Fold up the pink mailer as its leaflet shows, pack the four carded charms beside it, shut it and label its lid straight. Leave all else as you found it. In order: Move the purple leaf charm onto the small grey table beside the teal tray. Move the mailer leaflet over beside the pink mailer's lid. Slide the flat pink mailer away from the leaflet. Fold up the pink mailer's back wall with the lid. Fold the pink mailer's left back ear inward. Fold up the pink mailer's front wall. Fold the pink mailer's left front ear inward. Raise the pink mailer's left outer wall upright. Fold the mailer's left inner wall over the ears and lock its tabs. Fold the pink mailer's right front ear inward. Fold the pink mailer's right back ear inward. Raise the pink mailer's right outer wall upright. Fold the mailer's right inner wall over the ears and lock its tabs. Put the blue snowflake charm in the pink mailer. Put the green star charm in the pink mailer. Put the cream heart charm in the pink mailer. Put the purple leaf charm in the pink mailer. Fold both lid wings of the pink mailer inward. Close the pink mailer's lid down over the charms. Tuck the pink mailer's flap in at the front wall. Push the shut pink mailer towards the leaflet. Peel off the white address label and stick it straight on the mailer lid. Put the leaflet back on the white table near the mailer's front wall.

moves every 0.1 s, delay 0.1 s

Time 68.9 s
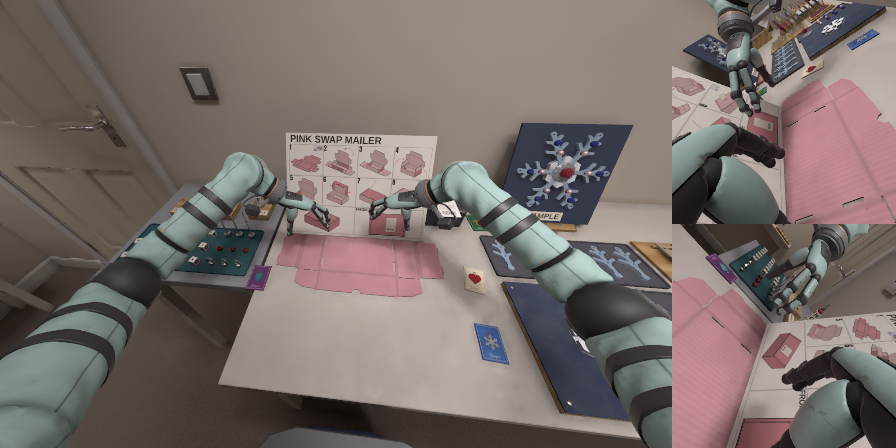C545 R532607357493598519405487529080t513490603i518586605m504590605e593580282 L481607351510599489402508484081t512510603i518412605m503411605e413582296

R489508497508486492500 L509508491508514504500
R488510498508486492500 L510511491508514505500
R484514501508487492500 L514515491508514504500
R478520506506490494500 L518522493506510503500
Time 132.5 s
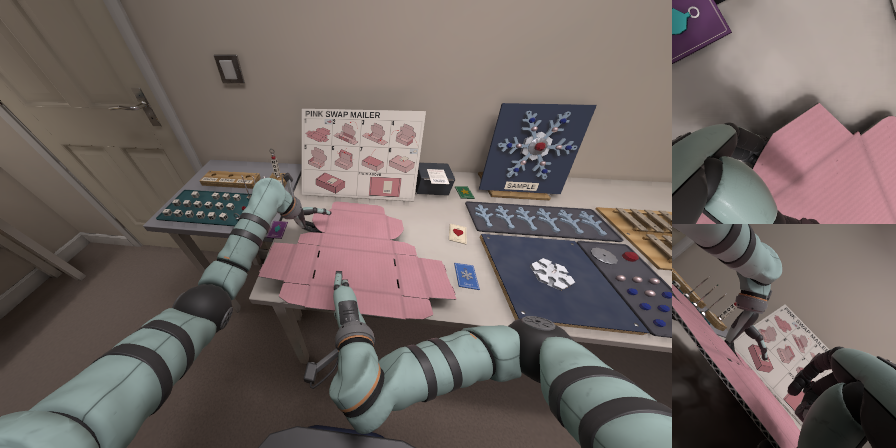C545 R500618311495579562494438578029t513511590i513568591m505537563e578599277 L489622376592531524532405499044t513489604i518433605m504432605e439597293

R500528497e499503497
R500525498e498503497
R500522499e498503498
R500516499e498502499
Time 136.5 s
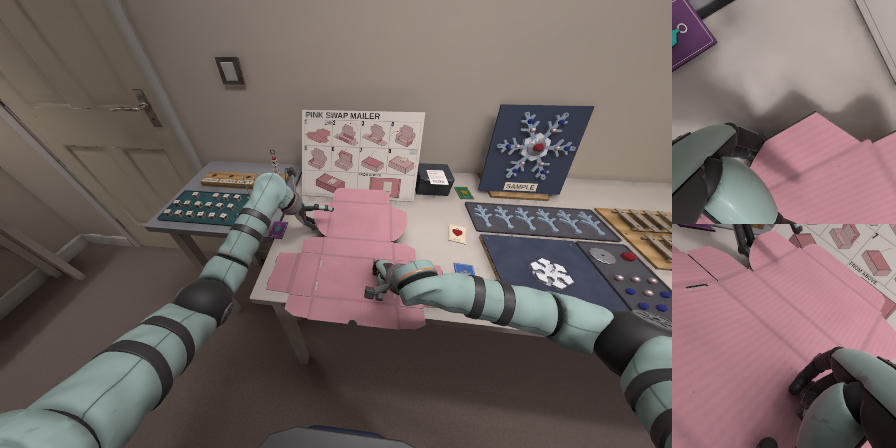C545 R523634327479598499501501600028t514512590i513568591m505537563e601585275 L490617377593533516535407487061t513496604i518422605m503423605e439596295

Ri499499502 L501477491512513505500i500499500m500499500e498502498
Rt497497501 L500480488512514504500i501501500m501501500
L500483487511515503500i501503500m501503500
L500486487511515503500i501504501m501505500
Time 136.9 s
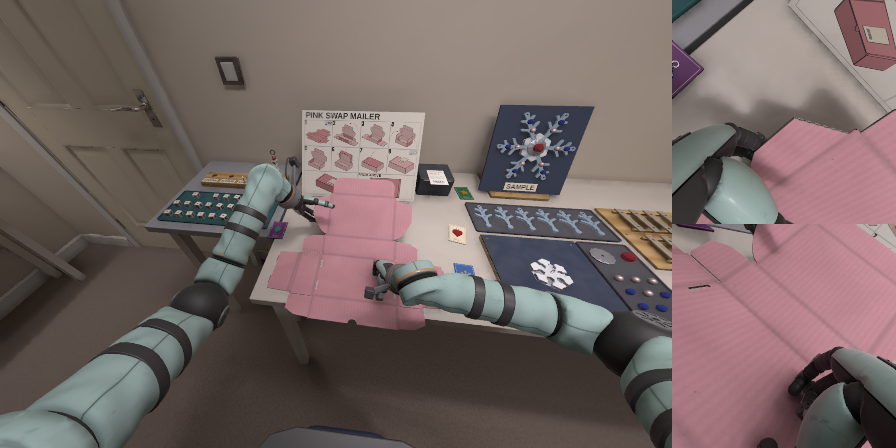C545 R523634327479598500501500600028t513511590i513567591m505537563e601586275 L491608371592538501536416460067t513498604i518419605m503418605e437597294

L499490487511515503500i500504501m501506500
L499492487511515503500i500504501m500507500
L499494486511515502500i500504500m500507499
L499496486511515502500m500507499
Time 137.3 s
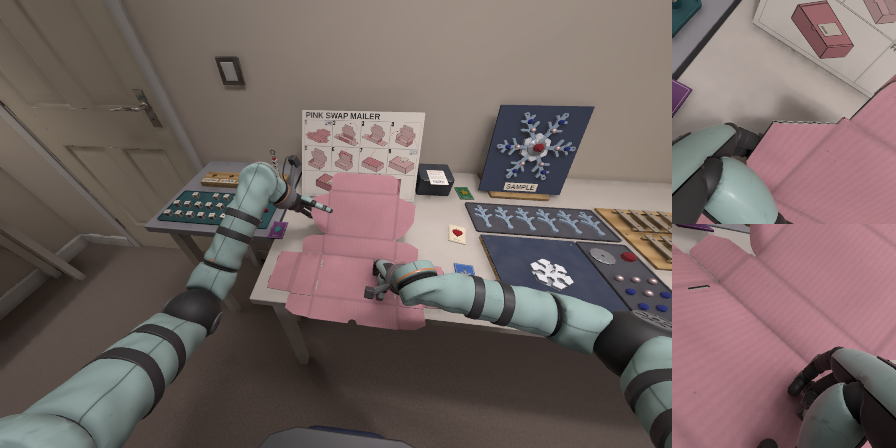C545 R523634327479598500501500600028t513511590i513567591m505537563e601586275 L490605365589543488528426439063t513498604i518423606m504421605e433600292

Ri499501501 L499498487510515502500i500502500m500507500
L498499487510516501500
L498500488510516501500
L498501489510515501500i500499500m499505500
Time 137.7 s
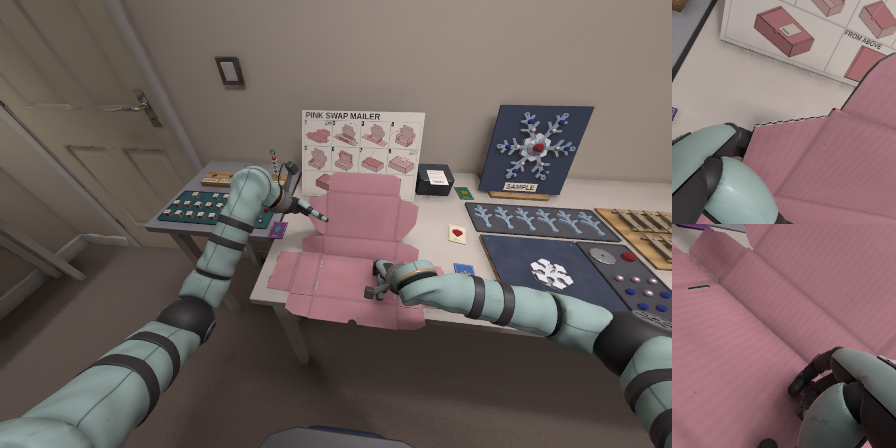C545 R523634327479598500501500600028t513511590i513567591m505537563e601586275 L489605360585548476515436424061t513498604i518425606m504424605e431602290

L497501490510515501500
L497501490510516501500m499504500e500505496
L497502491509515501500
Rt497497500 L497503491509515501500
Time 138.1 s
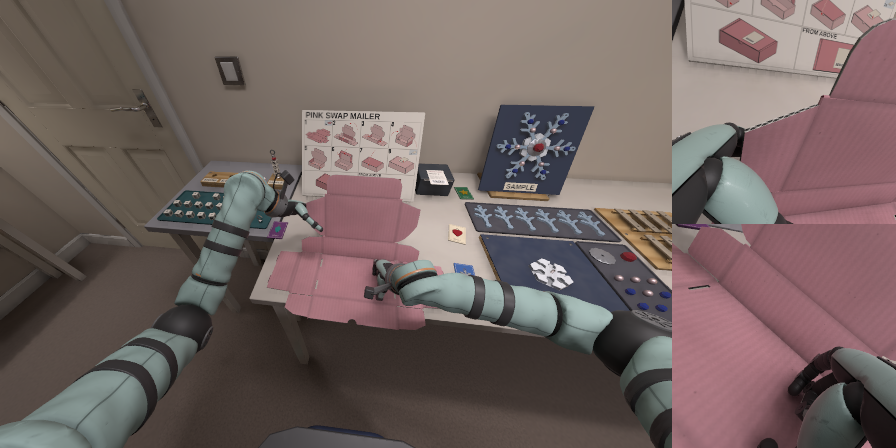C545 R523634327479598500501500600028t513512590i513567591m505537563e601586275 L487606355577554466496450414061t513498604i518424606m504425605e429604288

L497503491509516500500m499503501
Ri500501501 L497503490509516500500
L496504489509516499500m499502501
Rt497496501i499502501 L496505488508517498500
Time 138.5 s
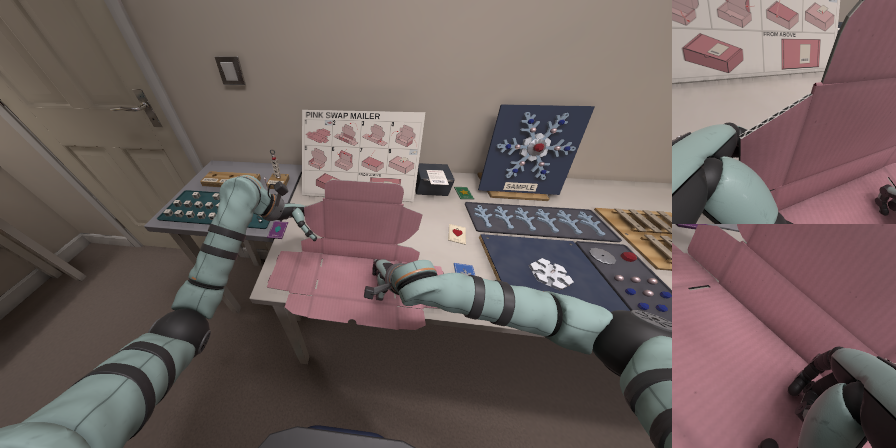C545 R523634327479598500501500600028t513512590i513567591m505537563e601586275 L486607350567560457475463410061t513498604i518424605m503425606e428605286

L496507488506517497500
L497508489506517497500m500502500
L497508491506517497500e504502500
L497509492506517497500e506501501
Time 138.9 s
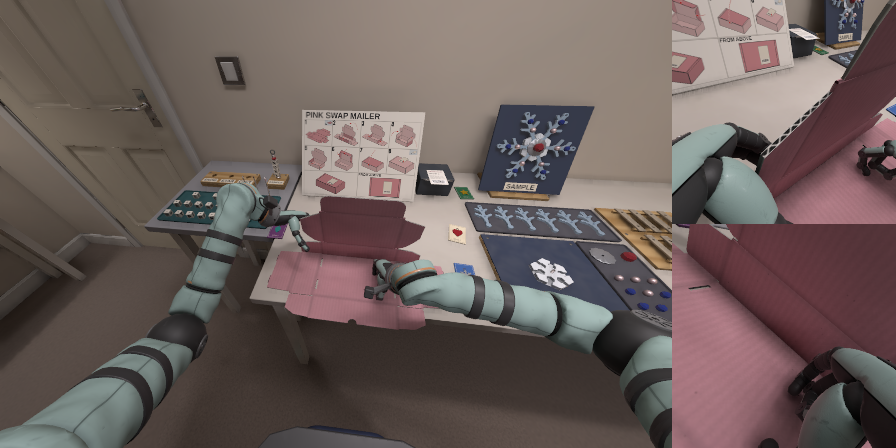C545 R523634327479598499501501600028t513512591i513568591m505537563e601586275 L483611345558563448451475416061t513498604i518423605m503425606e427607284

L497511493506517496500m500501500
L497511494505516495500
Rt497495500 L498507496503510497500
L500502499500502500500m500499500
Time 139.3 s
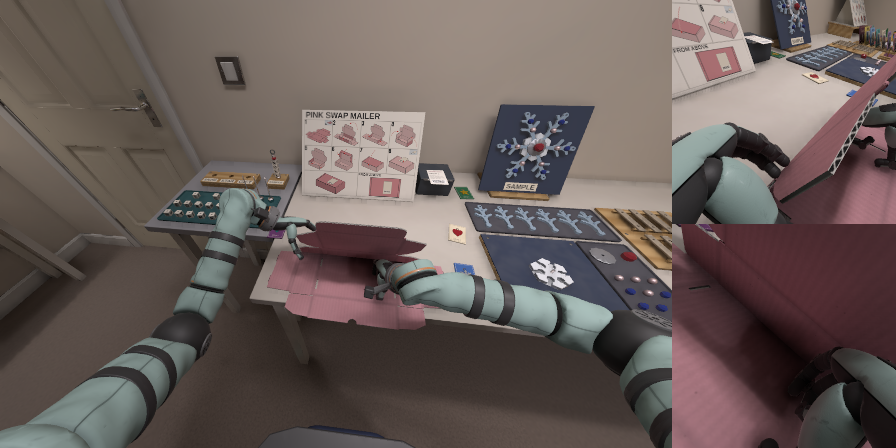C545 R523634327479598499501501600028t513512591i513568591m505537563e601585275 L482615342548564441431486429061t513498604i518424605m504426605e429607285

Rt498495500 L502497503497493502500
L504493506494487504500m499498500
L504490507493484505500m499498500
Rt498494500 L504488507493483505500
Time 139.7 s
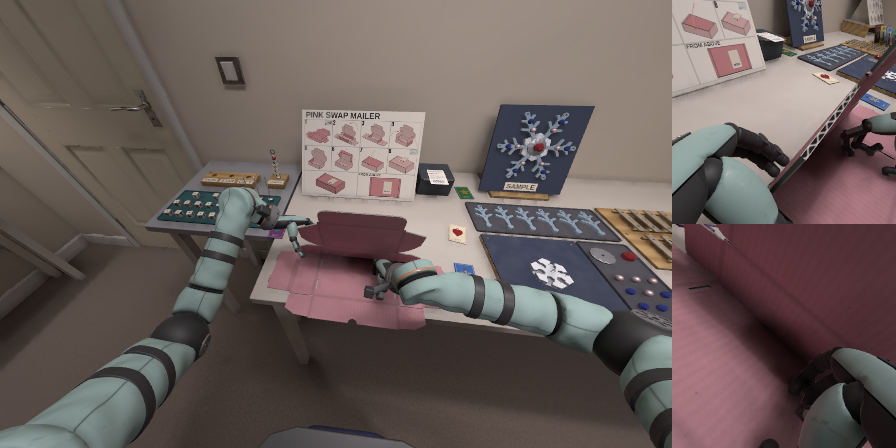C545 R523634327479598499501501600028t512512591i513567591m505537563e601585275 L483613344553563443441480422062t513498604i518423605m503424605e428607285

L504489508493483504500
L504491509493484503500e503498502
L504493510492484502500
Rt499494500 L504494510492484501500i500502500
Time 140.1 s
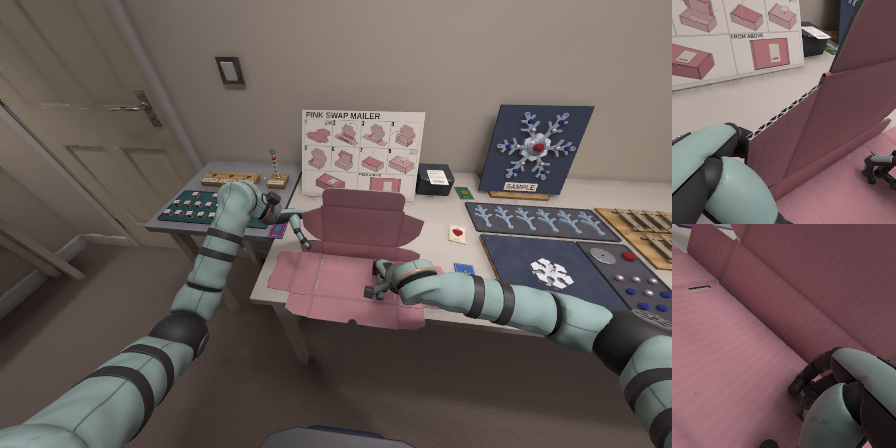C545 R523634327479598499501501600028t512511591i513567591m505537563e601586275 L484609348563561451463468413063t513498604i518423605m503423605e428606285

L504495510492485501500
L504495511492485502500m501501500
L504495511491484502500
Ri499502501 L504495510491484501500
